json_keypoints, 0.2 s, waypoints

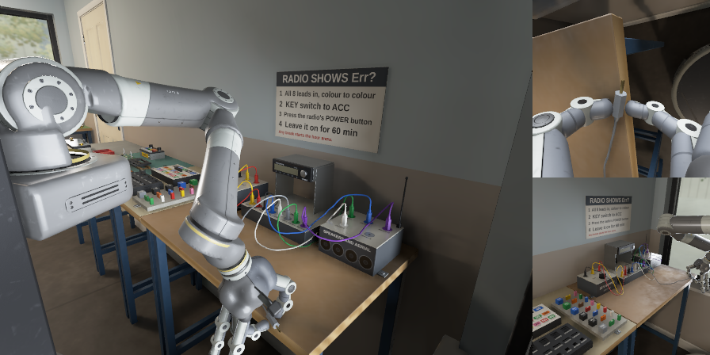R 201 -358 857, 34 -27 -90, -71 55 -43, 15, tips 0 -23 159, 30 124 158, 0 15 161, -30 124 158. Base. Camera -263 -507 1323, 90 32 -29, 34 -94 1
{"arm": {"points": [160.7, -326.4, 965.7, 213.8, -367.8, 864.9, 189.0, -348.7, 850.0], "thumb": [0.0, -22.8, 158.5], "index": [30.3, 124.1, 157.6], "middle": [0.0, 15.1, 161.0], "ring": [-30.3, 124.1, 157.6]}, "base": [0.0, 0.0, 0.000]}

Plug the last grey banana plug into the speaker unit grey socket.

{"arm": {"points": [160.3, -326.2, 963.9, 207.8, -363.3, 859.6, 193.3, -352.1, 851.0], "thumb": [0.0, -17.8, 156.5], "index": [30.3, 119.1, 161.6], "middle": [0.0, 8.5, 158.2], "ring": [-30.3, 119.1, 161.6]}}
